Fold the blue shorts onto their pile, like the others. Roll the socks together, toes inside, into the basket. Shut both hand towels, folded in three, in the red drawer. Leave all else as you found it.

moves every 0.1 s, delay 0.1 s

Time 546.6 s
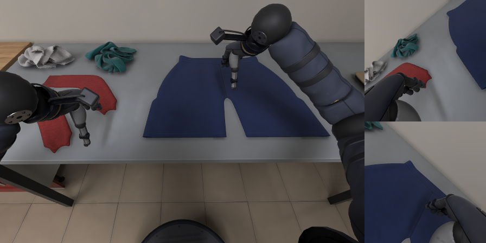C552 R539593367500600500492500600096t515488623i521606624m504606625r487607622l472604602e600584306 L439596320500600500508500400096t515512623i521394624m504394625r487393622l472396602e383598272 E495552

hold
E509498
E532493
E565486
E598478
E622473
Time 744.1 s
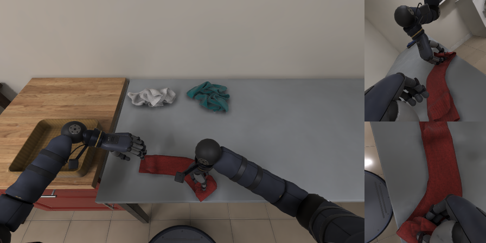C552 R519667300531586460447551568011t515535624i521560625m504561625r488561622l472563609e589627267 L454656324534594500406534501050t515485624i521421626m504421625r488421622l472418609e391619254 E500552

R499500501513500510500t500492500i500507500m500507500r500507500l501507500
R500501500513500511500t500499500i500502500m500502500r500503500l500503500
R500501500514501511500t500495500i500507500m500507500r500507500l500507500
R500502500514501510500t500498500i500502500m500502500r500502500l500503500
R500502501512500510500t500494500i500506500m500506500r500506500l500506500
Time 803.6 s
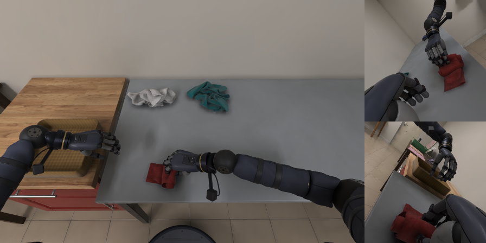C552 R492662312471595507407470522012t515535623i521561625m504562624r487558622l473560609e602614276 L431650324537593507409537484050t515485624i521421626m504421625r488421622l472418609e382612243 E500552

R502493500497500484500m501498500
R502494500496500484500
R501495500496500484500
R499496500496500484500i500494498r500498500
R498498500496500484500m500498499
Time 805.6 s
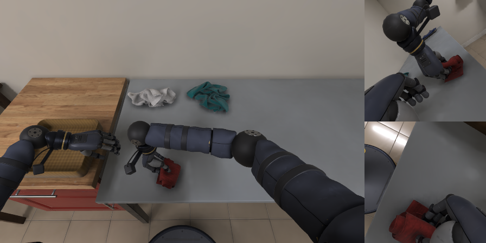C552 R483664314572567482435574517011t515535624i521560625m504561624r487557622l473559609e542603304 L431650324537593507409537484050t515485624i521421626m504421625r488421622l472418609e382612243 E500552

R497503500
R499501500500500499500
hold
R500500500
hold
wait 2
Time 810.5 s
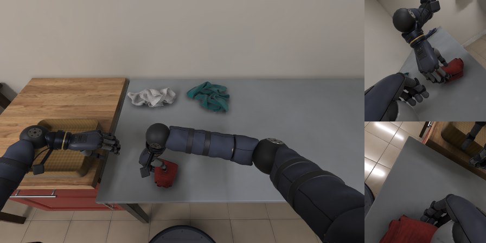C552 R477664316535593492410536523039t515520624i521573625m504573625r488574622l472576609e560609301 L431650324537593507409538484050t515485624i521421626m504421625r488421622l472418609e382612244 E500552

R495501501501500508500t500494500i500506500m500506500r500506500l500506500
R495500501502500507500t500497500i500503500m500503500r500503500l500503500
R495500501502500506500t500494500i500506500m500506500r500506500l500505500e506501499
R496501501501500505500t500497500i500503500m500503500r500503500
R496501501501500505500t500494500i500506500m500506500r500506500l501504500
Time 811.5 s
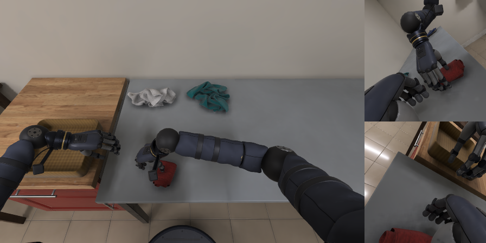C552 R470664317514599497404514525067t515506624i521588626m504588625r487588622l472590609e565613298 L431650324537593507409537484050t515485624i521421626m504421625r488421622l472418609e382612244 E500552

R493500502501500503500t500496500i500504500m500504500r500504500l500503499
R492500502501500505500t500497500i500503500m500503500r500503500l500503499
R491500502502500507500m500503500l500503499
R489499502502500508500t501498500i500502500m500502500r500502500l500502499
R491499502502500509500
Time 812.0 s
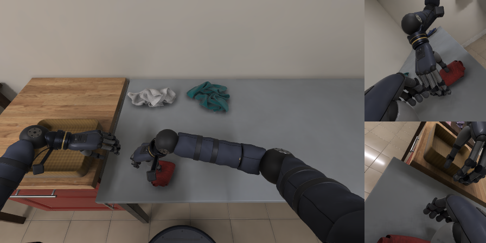C552 R465664318505600499403505525078t514500624i521593626m504593625r487594621l472595607e564614296 L431650324537593507409537484050t515485624i521421626m504421625r488421622l472418609e382612243 E500552

R494498501502500509500m500501500
R498492500502500507500
R500486500502500505500
R500482500501500505500
R500481500501500505500
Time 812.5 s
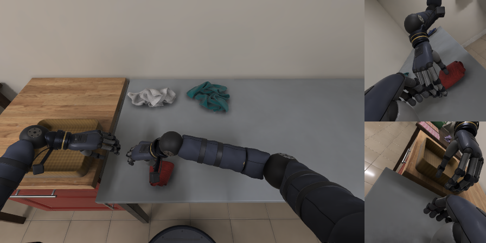C552 R462660319492600503403491525080t515499624i521594626m504594625r487595622l473593608e568616294 L431650324537593507409537484050t515485624i521421626m504421625r488421622l472418609e382612244 E500552

R501485500501500504500
R501490500501500503500
R502493499501501503500
R505496499
R508497498500500502500
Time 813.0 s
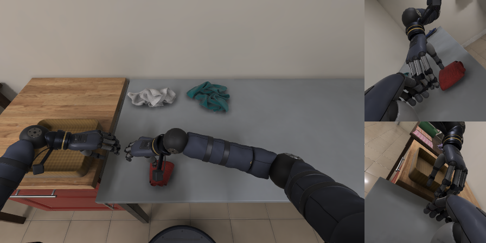C552 R463653319485599505405484525080t515499624i521594626m504594625r487595622l473593608e571616293 L431650324537593507409538484050t515485624i521421626m504421625r488421622l472418609e382612243 E500552

R510497497500500503500
R511496497501501503500
R514497497501501502500
R516498496500501502500
R517498496500501502500
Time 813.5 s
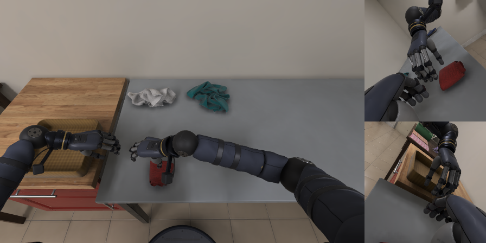C552 R469652317480598506406479526080t515499624i521594626m504594625r487595622l473593608e580616290 L431650324537593507409538484050t515485624i521421626m504421625r488421622l472418609e382612244 E500552

R519498496501500502500
R521499495501500502500
R520499495500501502500
R519500495500501502500
R516500496
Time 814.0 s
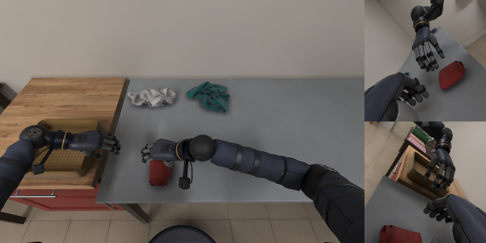C552 R480651315476597507407475527080t515499624i521594626m504594625r487595622l473593608e591615284 L431650324537593507409538484050t515485624i521421626m504421625r488421622l472418609e382612244 E500552

R512500497500500501500
R506500499
hold
hold
hold
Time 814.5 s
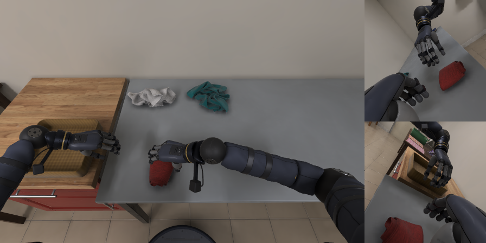C552 R484651314475597507407474527080t515499624i521594626m504594625r487595622l473593608e595614283 L431650324537593507409538484050t515485624i521421626m504421625r488421622l472418609e382612243 E500552

R507498500500502500500 L503498499499501501500t500502500i500499499m500499500r500498500l500498500
R516496501500504500500t500501500i500501500r500499500l500502499 L506497499499502502500t500504500i500496499m500496500r500496500l500496500
R524495502500505499500t500506501i500498500m500499500 L509496498500503504500i500497500
R528494502500506499500t500502500m500498500r500498500l500501500 L511495498500504505500t500504500i500496500m500496500r500496500l501497500
R532492503499508499500t500504500i500499500m500499500 L514494497500504505500t500504500i500496500m500496500r500496500l501497500
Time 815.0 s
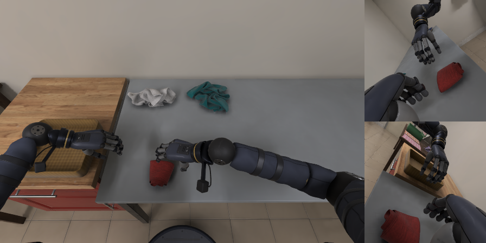C552 R493649315477597509409475534075t515503625i521593626m504593625r487593622l473592608e602612278 L435648324532595504406532488057t515489624i521417625m504417625r488416622l472414609e381611246 E500552

R536492503499509499500t499500500i500498500m500498500r500498500l499501500 L515495497500504505500i500497500l500497500
R537492504499509499500t500503500 L516496497499504505500t500505500i500495500m500495500r500495500l500496499
R537492505499508498500t499500500i500498500m500497500r500498500l500499501 L518496497499505505500t500503500i500498500m500498500r500497500
R537492505499508498500t500503500m500499500 L519497496500505505500t500506500i500494500m500495500r500494500l500495498
R537493505500509499500t500507500i500497500m500498500r500498500l500499501 L519498496500505506500t500503500i500498500m500498500r500498500l500498500
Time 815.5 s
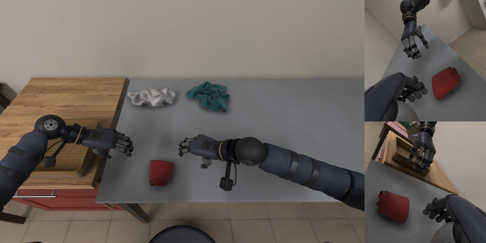C552 R512644317480597511415477548071t515505625i521591626m504591625r487591622l472592608e614605271 L443646322524597501403524496068t515495624i521412625m504412625r488411622l472409608e382611250 E500552

R536493505500510499500t500501500i500499500m500499500e523477483 L519499496500505506500t500506500i500494500m500494500r500494500l500496499
R536492506499510499500t500504500i500497500m500497500r500498500l500498501e521476484 L521500496500504506500t500503500i500498500m500497500r500498500l500499499
R537493507499511499500t500497500i500499500m500498500e519478482 L523501495500504506500t500506500i500494500m500494500r500494500l500495498
R536494508499512499500t500498500i500498500m500498500r500498500l500499500e517479482 L526502495500504506500t500503500i500498500m500497500r500498500l500497499
R536494509499513499500 L529503494500504506500t500505500i500495500m500495500r500495500l500496498
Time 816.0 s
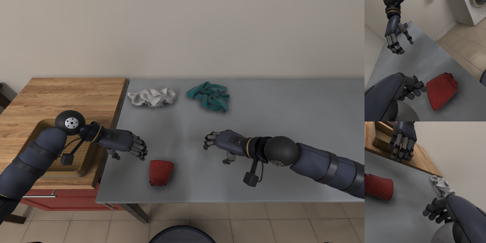C552 R534640321485598514427480566066t515507625i521588626m504588625r487588622l473590609e628591258 L456646319511599500401511505084t515503624i521404625m504404625r488403622l472402606e386614258 E500552

R536493510499513499500i500501500r500498500l500499500 L531504494501504507500i500497500
R536494511499513499500t500504500i500499500m500499500 L530505494501504507500t500505500i500495500m500495500r500495500l500496498
R536494512500513500500t500502500i500498500m500498500r500498500l500499500 L529506494501505507500t500503500m500497500
R536494512500513500500t500502500i500498500m500499500 L527507494501505506500t500504499i500496499m500495500r500495499l499494497
R536494512499513499500i500498500m500498500l500499500 L523507495501504506500
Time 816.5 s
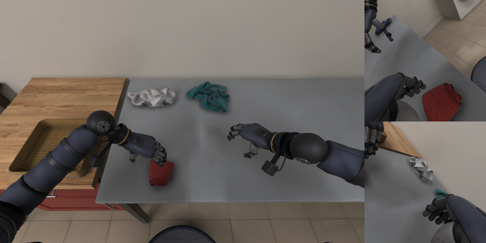C552 R554637327489598516446481582062t515509625i521586626m504586625r488586622l473588609e635579250 L471650316497600501401497513096t515509624i521398625m504398625r487397622l472398604e396618267 E500552

R535494512499513499500t500503500m500499500r500499500l500499500 L518507497500504506500t500504499i500497499m500496500r500496500l500497498
R535494511499512499500t500501500m500498500 L513507498500504506500
R536493511500509499500t500503500i500498500 L509507499
R536494510500507500500t500499500i500499500 L506507499
R536493509500507500500 L504507499
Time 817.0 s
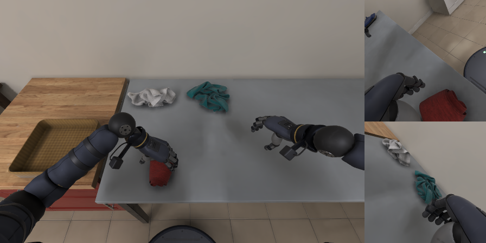C552 R575633333493598516463482591058t515511625i521584626m504584626r488585622l473587609e637568245 L478654315490599501402489518096t515513623i521395624m504394625r487393622l473398604e402620271 E500552

R536493509500507500500 L503508500
R533494509500506500500 L503508500
R529495508500505500500 L502507500
R524496507500504499500 L501506500
R517496505500503499500 L500504500
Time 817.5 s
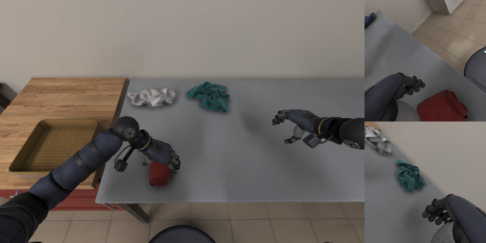C552 R592630338495598517473482595059t515510625i521584626m504584626r488585622l473587609e638560241 L479658315490599501402490518096t515513623i521395624m504394625r487393622l473398604e404622271 E500552

R509498502500502500500 L500502500
hold
hold
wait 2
L499502500
L499505500
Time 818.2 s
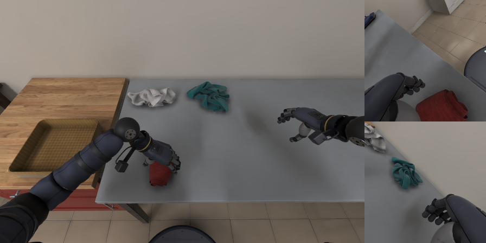C552 R594630338495598517475482595059t515510625i521584626m504584626r488585622l473587609e638559241 L479658315490599502402490518096t515513623i521395624m504394625r487393622l473398604e404622270 E500552

L500509500
L500511500
L500512499
L500512499
L500512500
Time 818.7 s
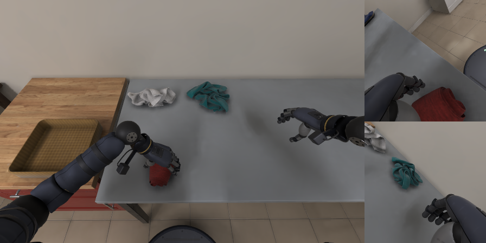C552 R594630338495598517475482595059t515510625i521584626m504584626r488585622l473587609e638559241 L479664315490599501402490518096t515513623i521395624m504394625r487393622l473398604e404623269 E500552

L500512500
L500510500
L500506500
L500503500
hold
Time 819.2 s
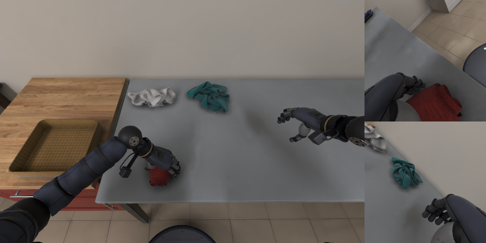C552 R594630338495598517475482595059t515510625i521584626m504584626r488585622l473587609e638559241 L479669315490599501402490518096t515513623i521395624m504394625r487393622l473398604e405624268 E500552

hold
L500499500
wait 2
L500500500500505500500t500498501i500501501m500501500r500501500l499498499
L500500500500509500500t500497501i500502501m500503500r500503500l499499500
L500500500500510500500t500495501i500504501m500501500
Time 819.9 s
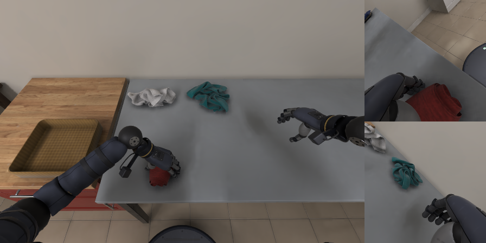C552 R594630338495598517475482595059t515510625i521584626m504584626r488585622l473587609e638559241 L479669315490599502403490523096t515512623i521395624m504394625r487394622l472398603e405623269 E500552

L500500500500511500500t500497501m500503500r500502500l500501501
L500500500500511500500t500496501i500505501r500508500l500505503
L500501499500511500500t500499500i500501500m500503500r500503500l500501501
L499501500500511500500t500495501i500502500m501500500r500505500l500503502
L500500500500510500500t500499500m500503500r500499500l501500500
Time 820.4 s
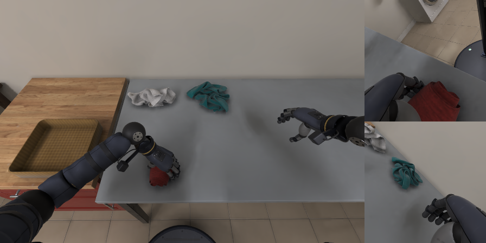C552 R594630338495598517475482595059t515510625i521584626m504584626r488585622l473587609e638559241 L479669315491599504410490543092t515506625i521400626m504398625r487401622l472400605e407622273 E500552

L500500500500510500500t500496501i500502500m500502500r500504500l500503502
L500500499500511500500t500499500m500503500r500500499l501500500
L500500499500511501500t500498500i500502500m500501500r500504500l500503501
L500500500500510501500t500494501i500504501m500502501
L500500500500510500500t500501500i499500500m500501500
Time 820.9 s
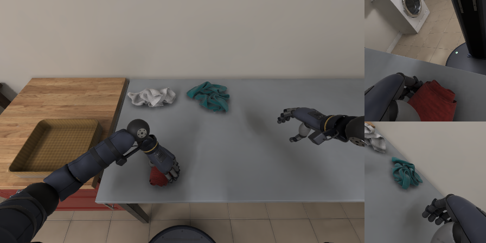C552 R594630338495598517475482595059t515510625i521584626m504584626r488585622l473587609e638559241 L479669315491599506421489560085t515503625i521403626m504401625r488404622l473404606e409621278 E500552

L500500500500511500500t500498500i500502500m500502500r500503500l500502501
L500500500499511500500t500494501i500503501m500503500
L500500500499511500500t500491501i500505501m500503500
L499501500500511500500t500492500
L500501500500510500500t500495500i500503500
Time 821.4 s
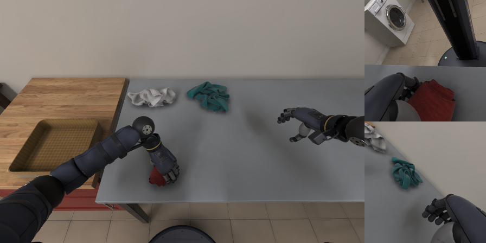C552 R594630338495598517475482595059t515510625i521584626m504584626r488585622l473587609e638559241 L479669315492599507435489575074t515495626i521408627m504405625r488408622l472406607e411619282 E500552

L500500500500510500500t500497500i500502500m500502500r500501500l500501501
L500500500500511500500t500497500i500503500m500503500r500503500l500502501
L500500500500511500500
L500500500500510500500m500502500l500502501
L499500500500510500500t500498499i500502499m500502500r500502500
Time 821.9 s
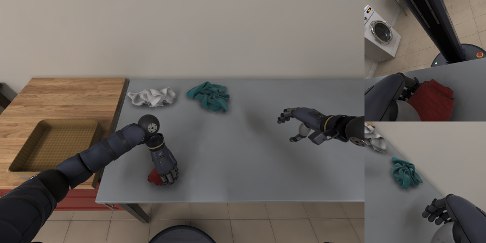C552 R594630338495598517475482595059t515510625i521584626m504584626r488585622l473587609e638559241 L479670315494599509452489587065t515490626i521411627m504408625r488410622l472408608e414618285 E500552

L499501500500511500500t500498499i500503499l500502501
L500501499500511500500t500497499i500503499m500502499r500503500l500502501
L500500499500511500500t500494499i500506500m500506500r500506500l500506500
L500500500500510501500t500493499i500507500m500507500r500507500l500507500
L500500500500510501500t500494499i500507500m500507500r500507500l500506499
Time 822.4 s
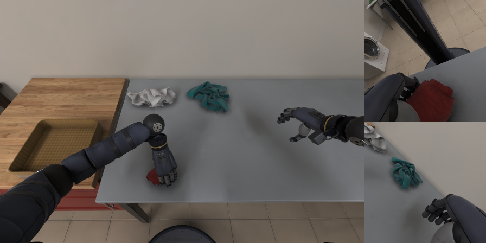C552 R594630338495598517475482595059t515510625i521584626m504584626r488585622l473587609e638559241 L479670315496599510470489595056t516486625i521417626m504413625r488416622l473415610e416617288 E500552

L500500500500511500500m500506500r500507500l500506500
L500500500500511500500i500504500r500506500l500505500e501492510
L500500500500511500500t500501500i500501500m500502500r500502500l500501500
L499500500499510500500t499504500i500498500m500499500r500497500l500497500e502491510
L500501500499510500500t499505500i500496499r500494500l500495500
